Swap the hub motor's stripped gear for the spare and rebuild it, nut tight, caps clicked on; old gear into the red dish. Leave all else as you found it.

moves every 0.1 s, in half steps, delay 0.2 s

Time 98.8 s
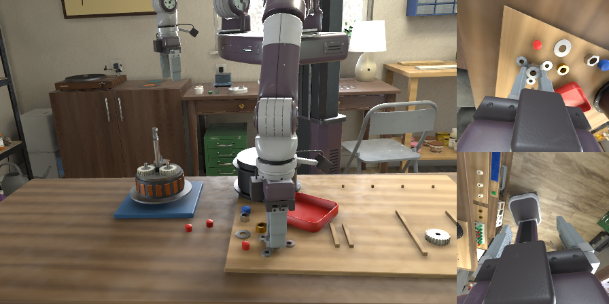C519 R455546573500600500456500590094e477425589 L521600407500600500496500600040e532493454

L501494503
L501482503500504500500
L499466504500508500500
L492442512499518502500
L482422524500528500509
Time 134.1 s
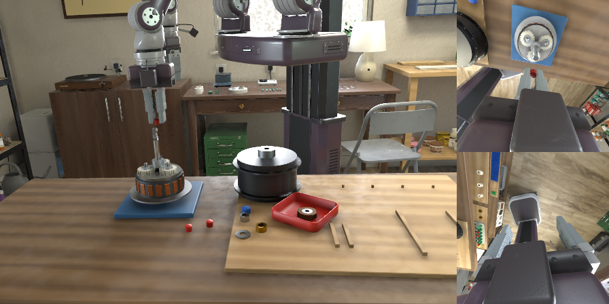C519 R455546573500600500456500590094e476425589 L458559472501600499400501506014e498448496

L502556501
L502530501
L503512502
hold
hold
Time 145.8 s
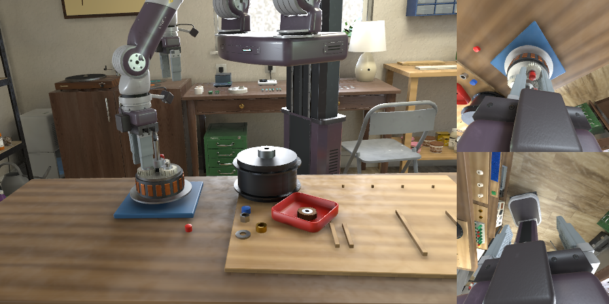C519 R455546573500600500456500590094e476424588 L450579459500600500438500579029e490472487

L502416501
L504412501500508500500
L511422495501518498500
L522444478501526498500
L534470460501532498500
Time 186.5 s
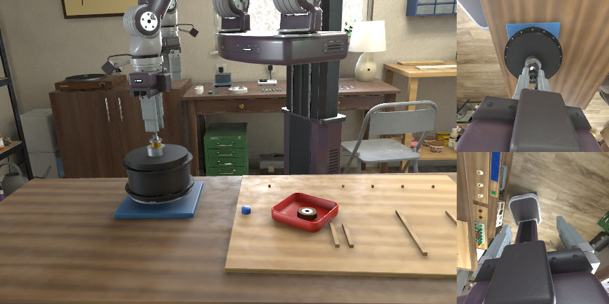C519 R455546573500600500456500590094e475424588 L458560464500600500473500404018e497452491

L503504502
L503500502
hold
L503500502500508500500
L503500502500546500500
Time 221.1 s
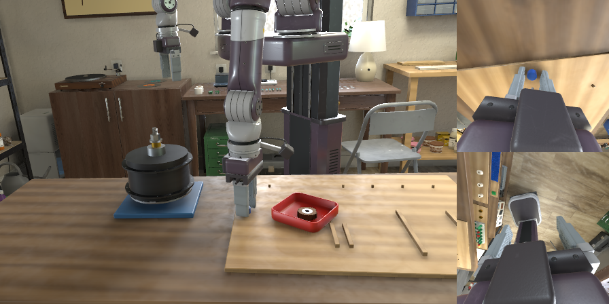C519 R456546573500600500456500590094e474424587 L508602441500600500541500591034e519479463

hold
L501496503
L501484503500498500500
L501466503500496500500
L494440506500488500500
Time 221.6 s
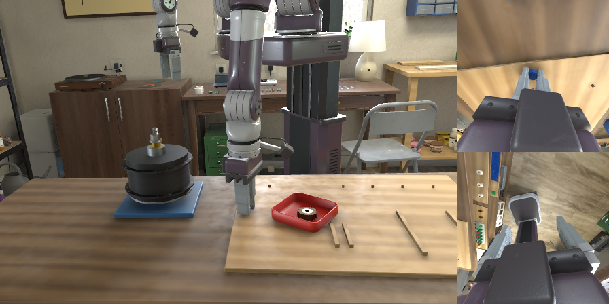C519 R455546573500600500456500590094e473424587 L508602441500600500541500591019e519479463

L484418509500480500500
L470406516500474500500
L458404523500472500500
L448408528503472499500
L438414531503472499500
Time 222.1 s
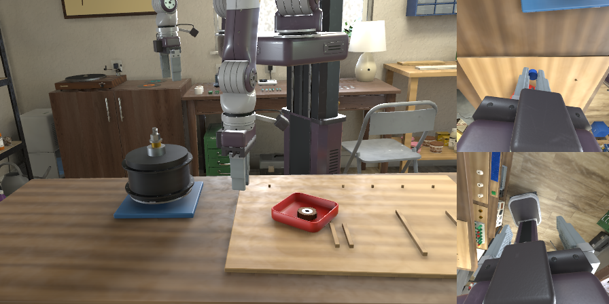C519 R456546573500600500456500590094e473424587 L504585442499600499528501596019e518464468

L430422533503472499500
L427428538502472501500
L421434539502472501500
L417442541502472501500
L412450542502472501500
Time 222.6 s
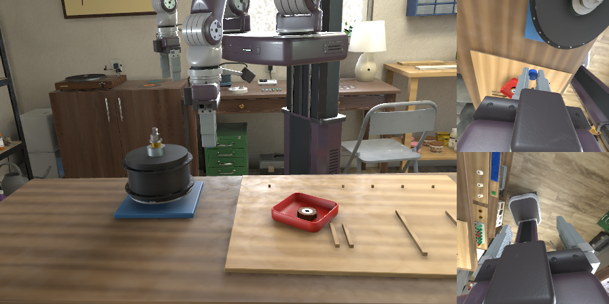C519 R455546573500600500456500590094e473424587 L488563450500600499502501600019e512448480

L408458544502472501500
L413476543500474500500
L424496538500476500500
L450510524502482501500
L475518512502490501500
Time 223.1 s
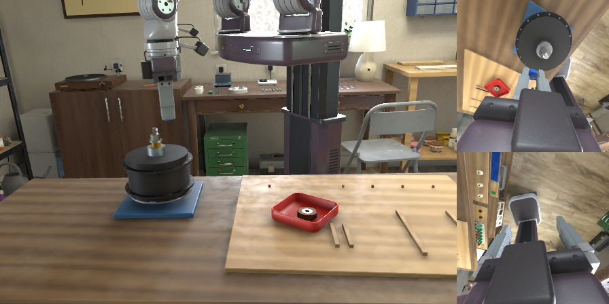C519 R455546573500600500456500590094e474424587 L465552461500600499477501597019e503444491

L492514504501496503500
hold
hold
L501498503
L501500503
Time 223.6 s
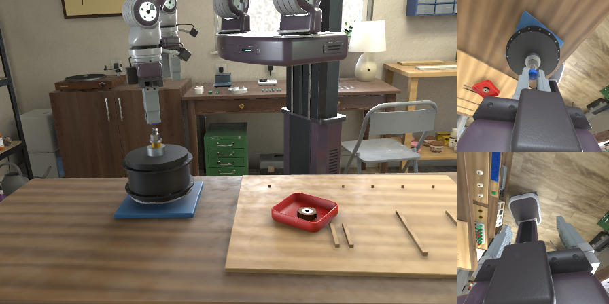C519 R455546573500600500456500590094e474423587 L458555464499600500469500595019e498448492

L502504501
L502510501
L502512501
L502512501
L502514501
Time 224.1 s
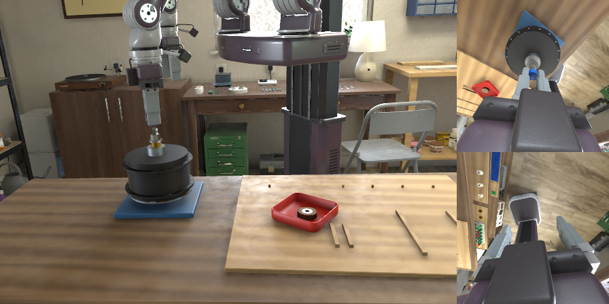C519 R455546573500600500456500590094e474423587 L458556464499600500469500595019e498449491

L503516502
L501514503
L501510503
L501512503
L502514501
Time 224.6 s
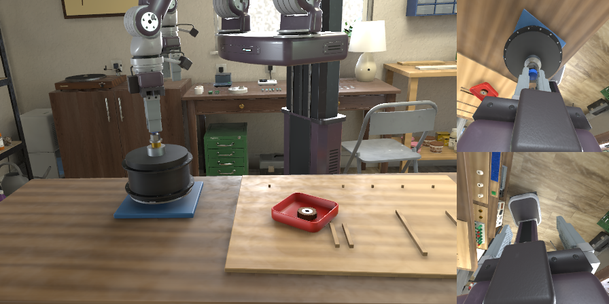C519 R455546573500600500456500590094e474423587 L458560464499600500469500595019e497451491

hold
L501512503
L501504503
L501496503
hold
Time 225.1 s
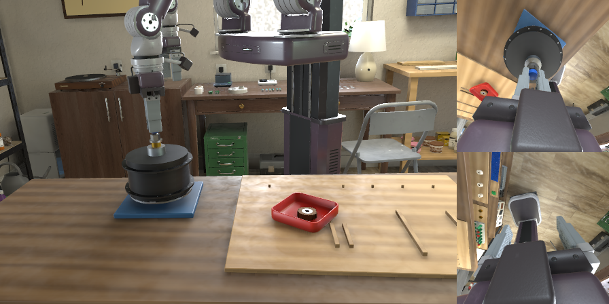C519 R456546573500600500456500590094e473424587 L458560464499600500468500595019e496451490

L501494503
hold
hold
L501494503500500500516
hold
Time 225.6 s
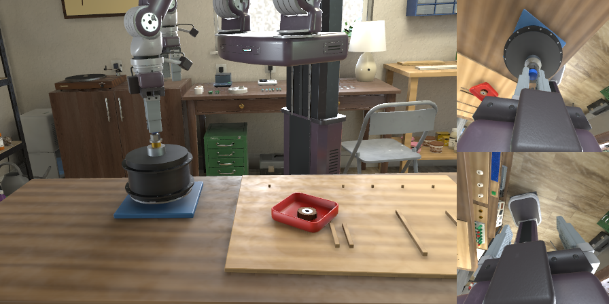C519 R455546573500600500456500590094e474423587 L458560464499600500468500595019e497451491

hold
hold
L502498501
L502486501
L503470502
L512446508
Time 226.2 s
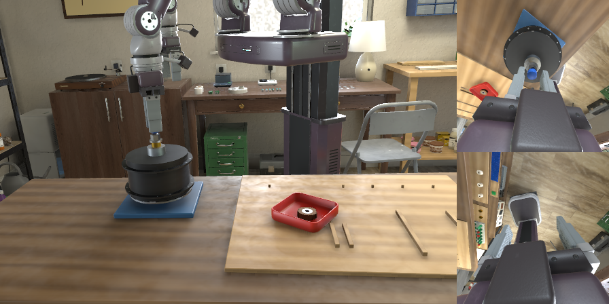C519 R455546573500600500456500590094e474423587 L458559464500600500468500595035e497451491

L524426518500500500525
L544422532
L560430543
L570450547
L567470544
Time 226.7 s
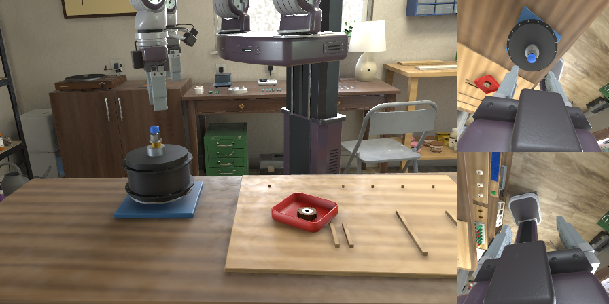C519 R455546573501600500456500590094e474423587 L462545467499600500468500595060e504439496

L548492532
L525508519
L511510509
hold
hold
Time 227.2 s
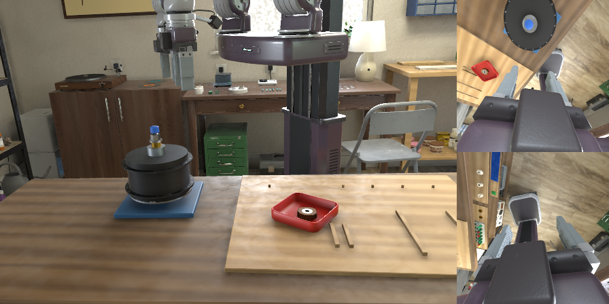C519 R456546573500600500456500590094e473424587 L476539476499600500468500595060e514429502

hold
hold
hold
hold
hold
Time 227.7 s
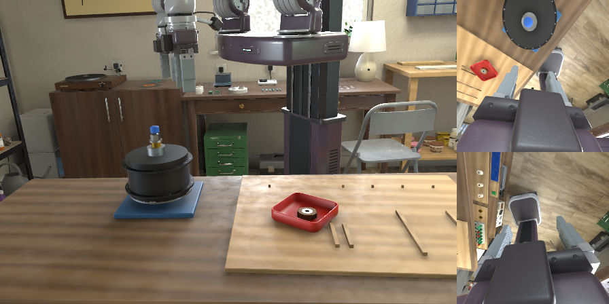C519 R455546573500600500456500590094e474424587 L476540477499600500468500595060e514429502

hold
hold
hold
hold
hold
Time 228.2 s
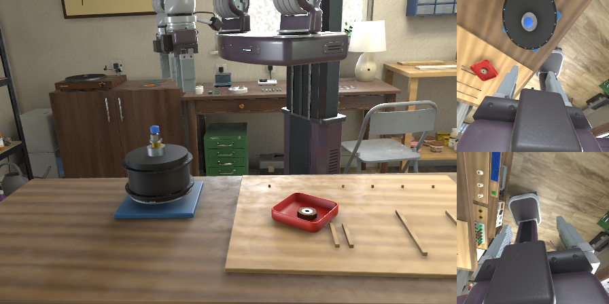C519 R455546573500600500456500590094e473424587 L476540477499600500468500595060e514429502

hold
hold
hold
hold
hold
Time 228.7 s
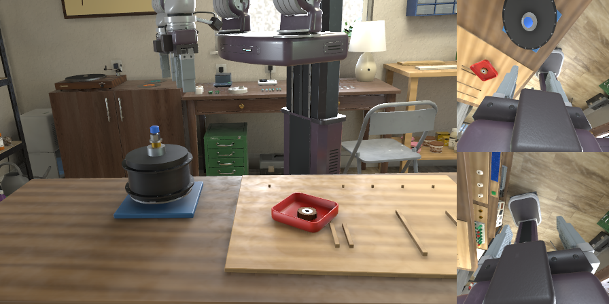C519 R455546573500600500456500590094e473424587 L476540477499600500468500595060e514429502

done
